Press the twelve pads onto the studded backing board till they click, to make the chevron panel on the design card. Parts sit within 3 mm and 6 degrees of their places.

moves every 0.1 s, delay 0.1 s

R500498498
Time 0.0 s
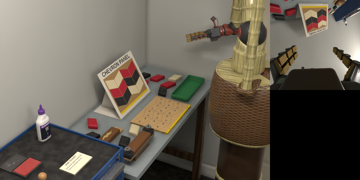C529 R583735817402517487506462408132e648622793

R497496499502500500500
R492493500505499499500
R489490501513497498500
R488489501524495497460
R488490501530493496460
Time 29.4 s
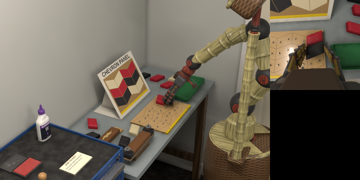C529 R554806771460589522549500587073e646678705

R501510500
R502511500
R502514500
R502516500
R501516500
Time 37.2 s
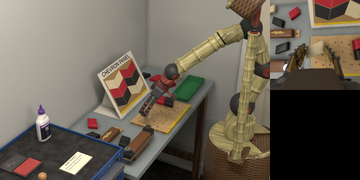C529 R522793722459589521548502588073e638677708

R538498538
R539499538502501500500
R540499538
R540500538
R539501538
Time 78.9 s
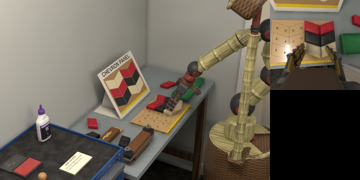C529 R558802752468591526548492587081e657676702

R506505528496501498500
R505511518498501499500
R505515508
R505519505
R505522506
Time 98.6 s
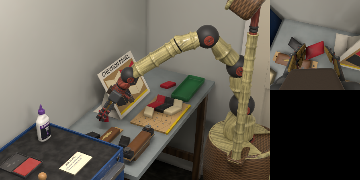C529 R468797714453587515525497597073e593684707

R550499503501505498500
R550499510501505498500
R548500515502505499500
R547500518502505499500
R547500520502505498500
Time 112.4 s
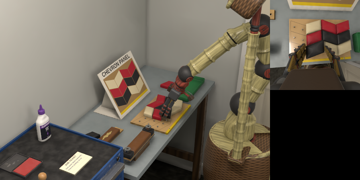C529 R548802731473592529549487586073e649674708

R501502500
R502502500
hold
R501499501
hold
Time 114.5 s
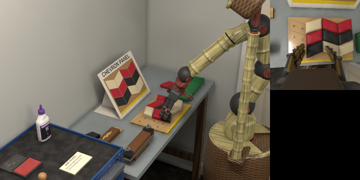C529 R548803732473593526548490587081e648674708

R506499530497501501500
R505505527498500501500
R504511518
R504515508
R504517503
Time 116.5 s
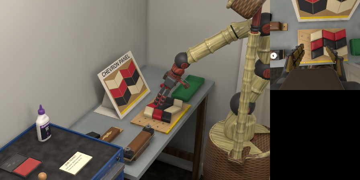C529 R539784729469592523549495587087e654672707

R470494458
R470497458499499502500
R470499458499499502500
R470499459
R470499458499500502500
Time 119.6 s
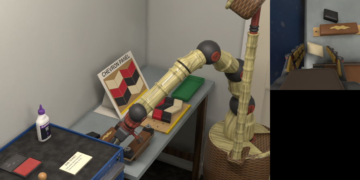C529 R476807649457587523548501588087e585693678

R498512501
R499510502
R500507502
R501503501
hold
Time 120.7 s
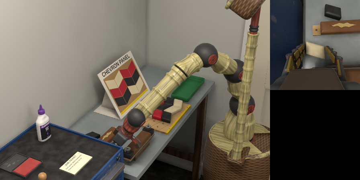C529 R475813650457587523548500588081e583695677

hold
hold
hold
hold
hold
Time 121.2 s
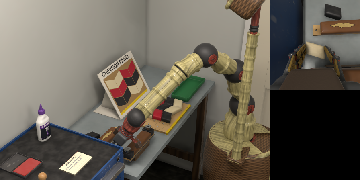C529 R475813650457588523548500588073e583695677

R502487501
R503474502501500500500
R505461507
R509458514502500500500
R514463526502500499500
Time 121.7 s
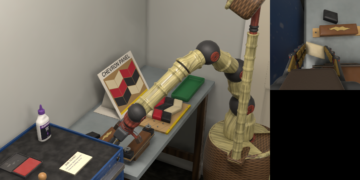C529 R476802652457587524548500588073e589690680

R519474536
R522486543502500499500
R523493545502501499500
R524497546503501499500
R523498546
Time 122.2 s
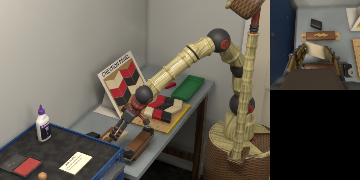C529 R486793672458587526548497588073e602681692

R524499546502500499500
R524499546502501498500
R524498545503501499500
R523498545503501499500
R524498546
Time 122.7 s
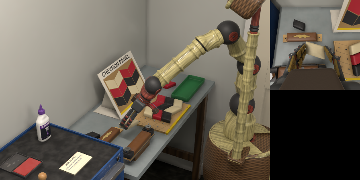C529 R498793695460587529548493587073e614677701

R524498546502500499500
R524499546503500499500
R523501544
R520507539502501499500
R517511533503501499500
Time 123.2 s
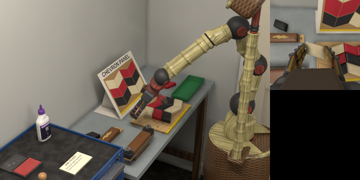C529 R509793717461587531548490587073e624675706

R511514522
R507514511502500499500
R503511504
R502507501
R501503501
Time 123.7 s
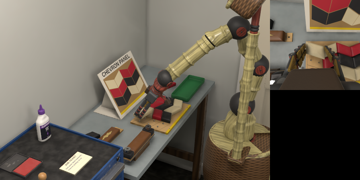C529 R514801727463586534548487587073e623676708

R502502500
R501502500
R501501500
hold
hold
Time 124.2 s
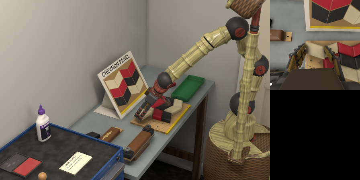C529 R514803727462586534548487587073e623676708

hold
R501507501499501500500
R501514501
R501514501499501499500
R501506500499500500510
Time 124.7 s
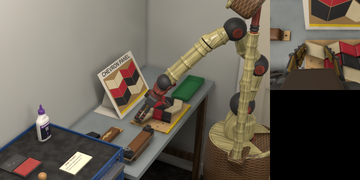C529 R514807727463587534549487586073e620677708

R502502500499500500508
hold
R501499500500500500500
hold
hold
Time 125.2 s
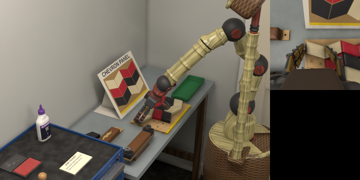C529 R514808727464587533549488586083e619678708

hold
hold
R501488502498500499500
R501479504496500498500
R504480514494500498500
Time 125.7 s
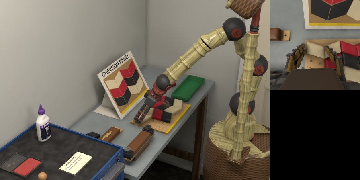C529 R514806728465588532549488587081e619677708

R507490525494501497500
R507499529495501497500
R506505526496500498500
R506511517498500499500
R504515508
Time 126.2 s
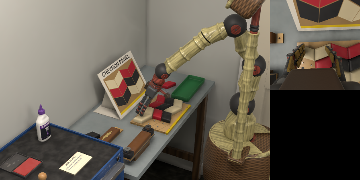C529 R517804739469592523549495587081e621675711

R504518504
R505521505
R505521505
hold
R505519505505501495507
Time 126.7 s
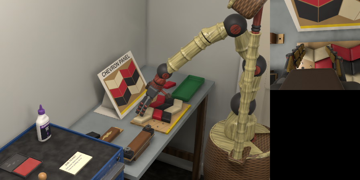C529 R517806739465592518548501588084e620675712

hold
hold
hold
hold
hold
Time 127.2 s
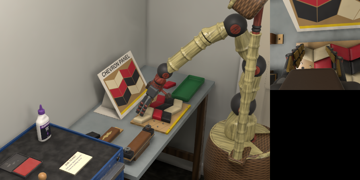C529 R517805740465592519549501587085e620674713

hold
R502507500505500495510
R502496499
R505489504
R511485516
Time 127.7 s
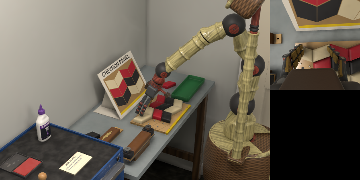C529 R517805742469593520548497588096e621674712

R518489530503502501500
R521493541502501502489
R523497547502501502500
R524498550
R524498551501501501500
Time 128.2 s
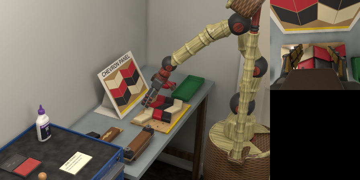C529 R527802759467591523549496587094e627673714

R524498551501502502500
R525499551
R525498551501501501500
R525498551501501501500
R526499551501501501500
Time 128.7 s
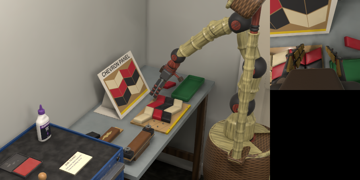C529 R540802788464590523550498586085e629673719

R526499551501502501500
R525499552501502502500
R525499551
R524500550501501501500
R521500545502501501500
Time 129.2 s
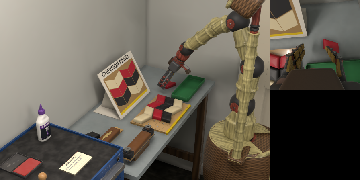C529 R552802811462589523551500586085e628675726

R518502537501501501500
R513502526501501501500
R509504516501501501500
R504503507
R502501501
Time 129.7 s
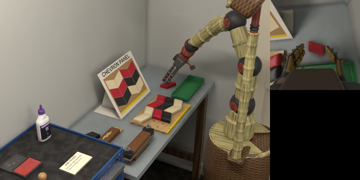C529 R559804826460588524552501585085e627678736

R500499499
hold
hold
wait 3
R500498498
hold
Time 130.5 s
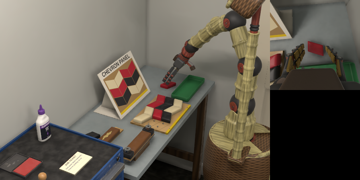C529 R559804826460588524552500585085e627678736

hold
hold
R499504501
R497509503
R497514503
R497515502
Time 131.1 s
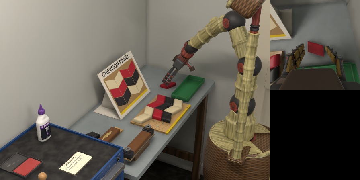C529 R558807827460588524552500585085e625679738

R499513500
R499507500501500501500
R500503499
hold
hold
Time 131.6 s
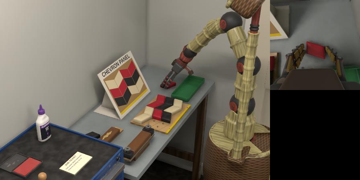C529 R557813827460588525552500585085e624682741

R501498500500500500478
hold
hold
hold
hold
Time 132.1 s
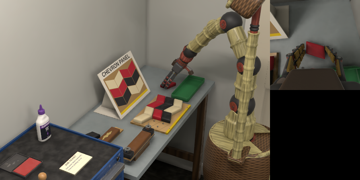C529 R557813828460588525552500585077e624682741

hold
hold
hold
hold
hold
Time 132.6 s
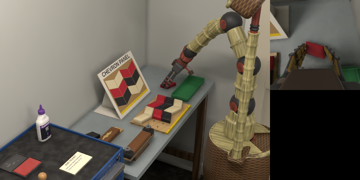C529 R557813828460588525552500585073e624682741

hold
hold
R499488493
R497478486
R494470475501500499500
R491472465501499499500
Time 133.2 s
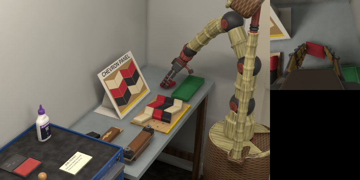C529 R556807824460588525552500585073e626678734

R488477457501499499500
R487486453501499499500
R486493451
R486497449500499500500
R486498449501499500500
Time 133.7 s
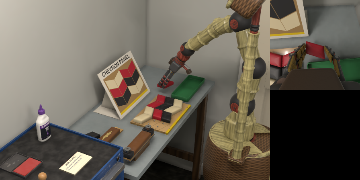C529 R550799803462588527552496585073e631674721

R487499450
R487499450500499500500
R486499449500499499500
R486499449
R486499449500499500500
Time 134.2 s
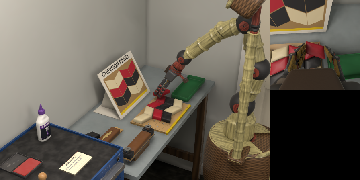C529 R543799777463588530551493586073e637672711

R487499449500498500500
R487499449
R487500449500499499500
R487501449
R487500450500499499500
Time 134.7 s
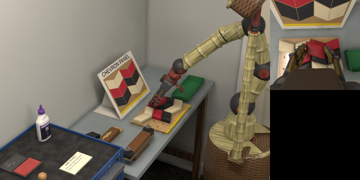C529 R535799751463587532550490586073e641674708

R488500451
R489501455500499499500
R490503461
R493504470500499499500
R496504479
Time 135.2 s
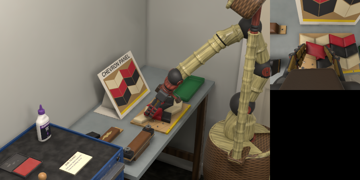C529 R528800727464587534549487586073e636676708

R498503488
R499502494
R500502497
R501503499
R501502500
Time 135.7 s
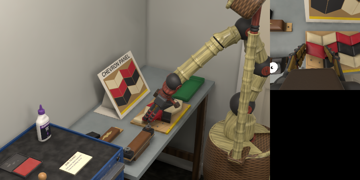C529 R526802720465587533549487586073e633676707

R501501501
hold
hold
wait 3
R502499501
hold
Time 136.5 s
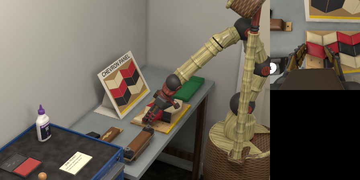C529 R526803720465587533549487586073e632677707

hold
hold
R501504500
R501510501501500500500
R501511501
R501507501500500500510
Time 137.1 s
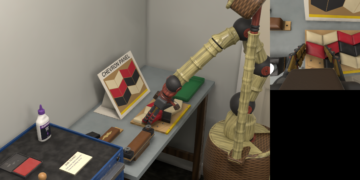C529 R526806721465587534549486586073e631677707

R502502500500500500508
hold
hold
hold
R501499501
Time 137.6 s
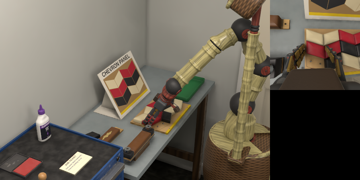C529 R526808721465587534549486586081e629678707

hold
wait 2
R501487501497500499500
R501478504495500498500
R503480515493500498500
R506490526493500497500
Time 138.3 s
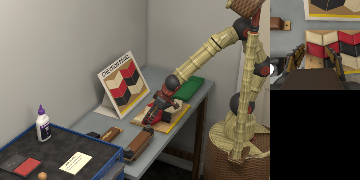C529 R526804721466589531548488587081e631676707

R507499529494501497500
R507505526496501498500
R505512517498500499500
R503515508
R504516503
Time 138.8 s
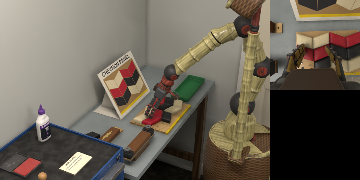C529 R529804734470593522548495587082e632674709

R505520504
R505520505
hold
R506518506505501495507
R506517506506501495500
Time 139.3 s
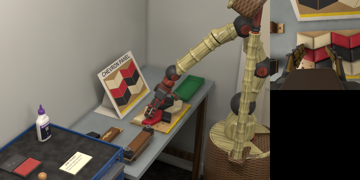C529 R528806733466592517548501588084e631674710

hold
hold
hold
hold
hold
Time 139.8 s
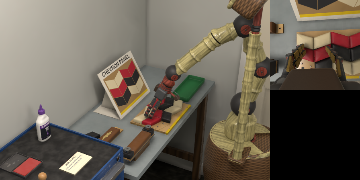C529 R528806733466593517548501588085e630674710

R504504503506500495510
R502493500
R494487494
R484484487504501500500
R473489482502501501500
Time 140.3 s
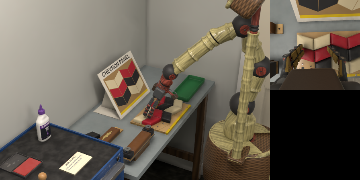C529 R526803732470593521548496587095e631674710

R463494478501501502489
R457498476501501502500
R456498475501501503500
R457497475500501503500
R458497475500501504500
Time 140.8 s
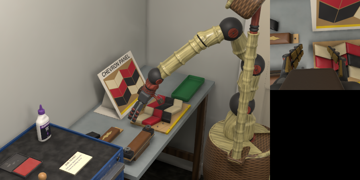C529 R505802720468592524551495586094e615677708

R457498475500501504500
R457498475
R456498475499501503500
R457497475499501504500
R457498475500501504500
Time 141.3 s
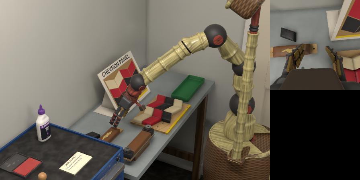C529 R481802707465590526553497585085e597683703

R457497475500500504500
R457498475500500503500
R458498476500501503500
R461501478500501504500
R467502481
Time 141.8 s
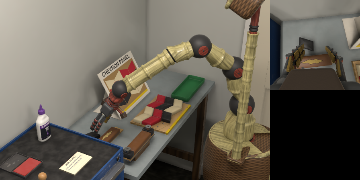C529 R458802694462588527555498583085e579693696

R479504487500500503500
R488504493
R495503498499500502500
R499501500
R501499501500500501500
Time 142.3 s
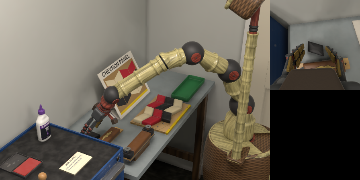C529 R448805689459587527556500583085e571700692

hold
hold
hold
R500503503
R499508505
R498513505
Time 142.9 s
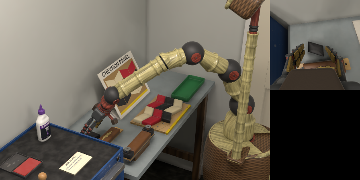C529 R448805689459587528556500583085e571700692

R498514503
R499512501
R500508501
hold
hold
